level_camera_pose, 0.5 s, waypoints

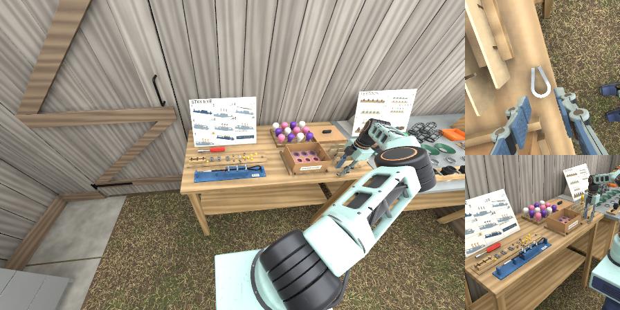R 600 672 531, 0 100 1, 9 1 -100, 38. Base. Camera 725, 0 73 69, 100 0 0
R650668383500600501509501400038 B500500500

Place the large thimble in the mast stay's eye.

R653668382500600501503501400038
